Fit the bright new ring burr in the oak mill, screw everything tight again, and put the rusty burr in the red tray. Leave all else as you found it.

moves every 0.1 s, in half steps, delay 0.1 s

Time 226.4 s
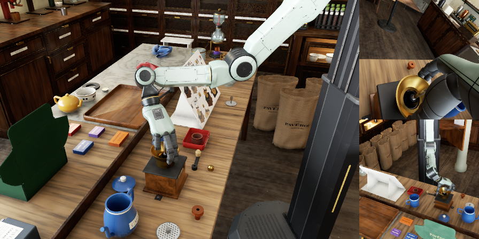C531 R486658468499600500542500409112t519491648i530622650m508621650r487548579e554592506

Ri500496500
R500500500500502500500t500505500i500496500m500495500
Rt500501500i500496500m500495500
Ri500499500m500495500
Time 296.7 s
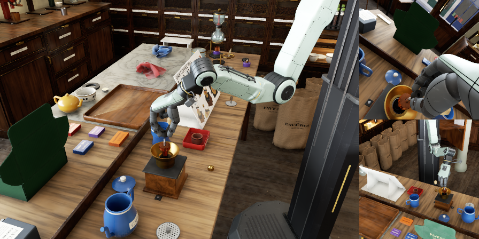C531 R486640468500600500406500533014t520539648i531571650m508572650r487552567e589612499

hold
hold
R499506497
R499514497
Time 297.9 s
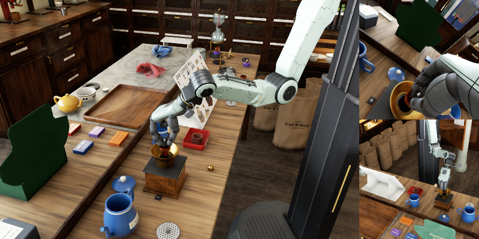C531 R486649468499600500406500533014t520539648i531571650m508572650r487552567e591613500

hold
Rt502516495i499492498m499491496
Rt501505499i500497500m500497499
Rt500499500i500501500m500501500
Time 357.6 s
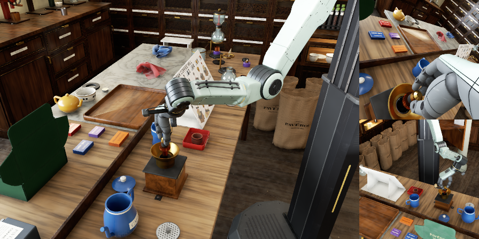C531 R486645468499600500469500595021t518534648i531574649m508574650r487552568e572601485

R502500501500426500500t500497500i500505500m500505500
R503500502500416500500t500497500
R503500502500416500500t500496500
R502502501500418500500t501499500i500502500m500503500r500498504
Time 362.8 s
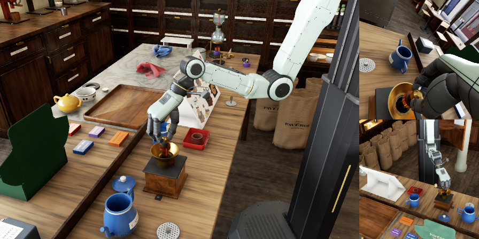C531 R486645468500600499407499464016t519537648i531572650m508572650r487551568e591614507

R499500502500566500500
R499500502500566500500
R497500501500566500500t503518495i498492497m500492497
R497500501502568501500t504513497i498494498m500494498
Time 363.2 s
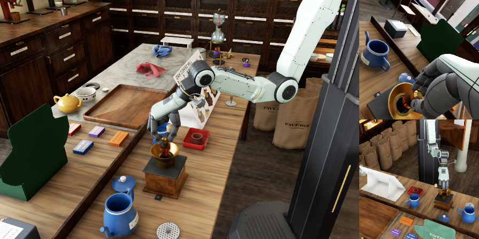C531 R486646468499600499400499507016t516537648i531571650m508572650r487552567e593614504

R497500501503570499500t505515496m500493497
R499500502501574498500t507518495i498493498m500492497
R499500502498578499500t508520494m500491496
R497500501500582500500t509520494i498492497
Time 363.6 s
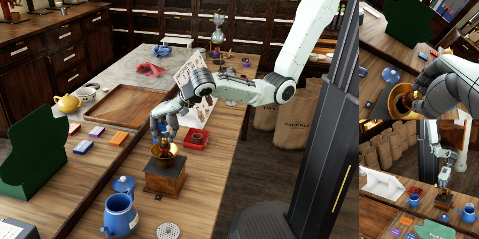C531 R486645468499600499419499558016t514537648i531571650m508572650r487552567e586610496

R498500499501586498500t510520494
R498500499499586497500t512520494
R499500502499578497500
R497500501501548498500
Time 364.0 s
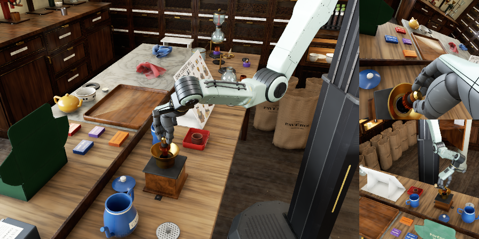C531 R487646468498600499467500595014t511538647i531571649m508571649r487552567e574602486

Rt516520495
hold
Rt518520495
R496500500t513514497i498494498m499495498
Rt504504499i499498499m500498499
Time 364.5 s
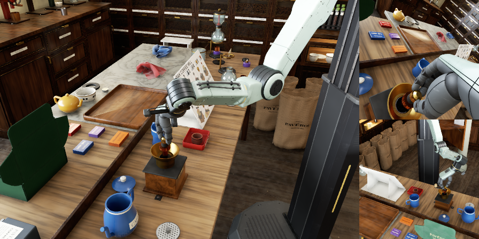C531 R487645468498600500474499597014t511538648i531572650m508571649r487552567e572600485

R496500500499500497500t500499500i500501500m500501500
hold
R497496498498498499500t501499500i500501500m500501500
R498482499498494499500i500501500m500501500
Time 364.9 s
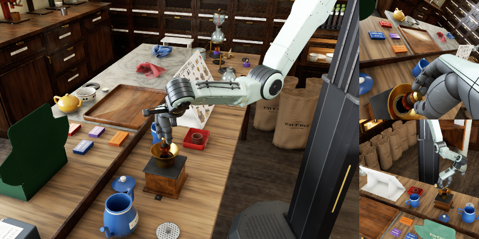C531 R486645468498600500473500596018t509536648i531573650m508573650r487552567e572600485

R500466500499488497500t502498500i500503500m500503500
R502448501501478498500t505494500i500508500m500508499r500498504
R506436501500468500500t506490501i500511500m500511500r500497507
R512432502500464500500t506489501i500512500m500512500r500498509
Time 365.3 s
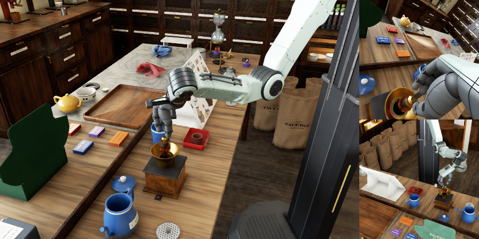C531 R486634468499600500458500591031t514530648i531580649m508580649r487550571e574602486

R519436506501464498500t505489501i500512501m500512501r500499507
R534448513501464498500t503489500i500512500m500512500r500500505
R546460517500466500500t502493500m500508500
R546472517500470500500r500500502
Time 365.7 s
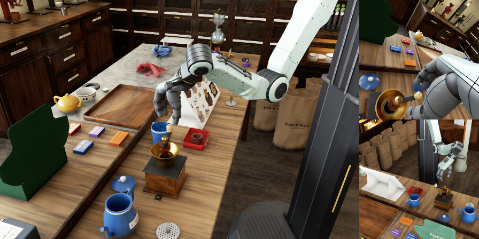C531 R493622471499600500436500576057t519518648i531594650m508595650r487549579e581607490

R537482512501478498500
R521492507501488498500
hold
R498502499
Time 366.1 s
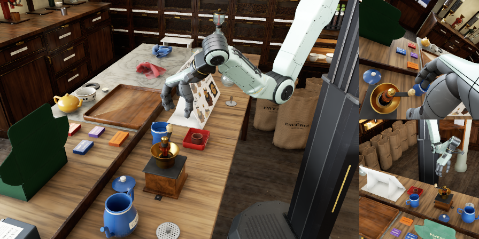C531 R498619473499600500428499569060t519517649i531596650m508595650r487549580e585609493

hold
hold
hold
hold
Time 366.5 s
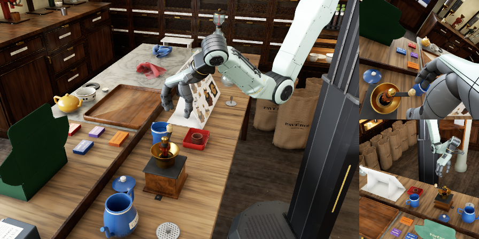C531 R498620473499600500428500569060t519517649i531596650m508595650r487549580e585609493

hold
hold
hold
hold
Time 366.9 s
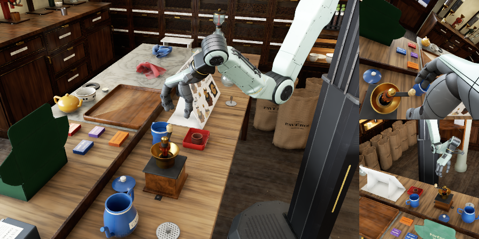C531 R498620472499600500428500569060t519517649i531596650m508595650r487549580e585609493

hold
hold
hold
hold
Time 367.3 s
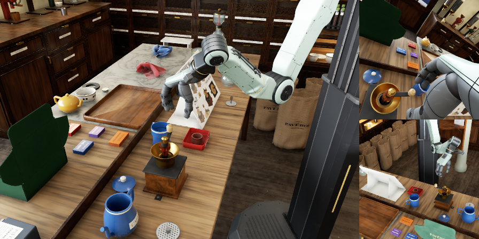C531 R498620472499600500428500569060t519517649i531596650m508595650r487549580e585609493

done
